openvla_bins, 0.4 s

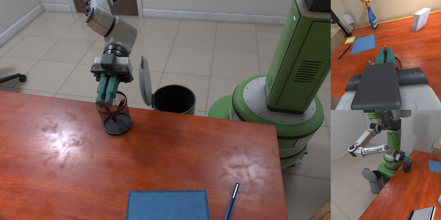R -150 -22 584, -10 88 -46, -99 -5 13, 11. Camera 1278, -4 -68 -73

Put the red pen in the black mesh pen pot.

128 128 128 128 128 128 64
